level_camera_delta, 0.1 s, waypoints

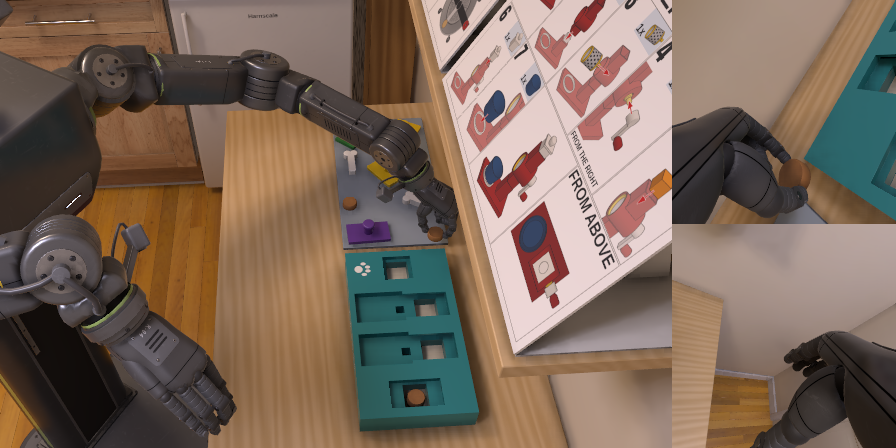R -158 679 358, 0 100 0, 87 0 -49, 81, tips 13 -10 103, 18 89 104, 3 90 105, -11 90 102, -24 88 86. L 186 1014 860, 0 100 0, -94 0 35, 15, tips 12 -20 104, 12 -58 106, 6 -36 60, -8 -34 54, -18 -33 49. Base. Camera 1093, 0 76 65, 100 0 0

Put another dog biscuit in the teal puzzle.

R500500500500500500500 L493477388500499500497t500499500i500503500m500500501r500500500l500500500 B500500500
